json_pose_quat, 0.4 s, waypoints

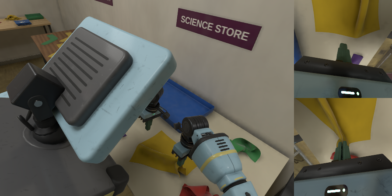R 492 -129 79, -13 1 -99, 99 -7 -13, 2. L 513 105 79, -13 1 -99, -99 8 14, 0. Base. Camera 125 -311 714, 53 58 -62, 75 -66 2
{"right": {"position": [0.492, -0.129, 0.079], "rotation": [0.047, -0.730, -0.680, 0.044], "gripper": 0.002}, "left": {"position": [0.513, 0.105, 0.079], "rotation": [0.046, 0.675, -0.734, -0.050], "gripper": 0.000}, "base": [0.000, 0.000, 0.000]}

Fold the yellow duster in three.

{"right": {"position": [0.497, -0.129, 0.079], "rotation": [0.061, -0.730, -0.679, 0.057], "gripper": 0.003}, "left": {"position": [0.519, 0.104, 0.079], "rotation": [0.059, 0.674, -0.733, -0.063], "gripper": 0.001}}
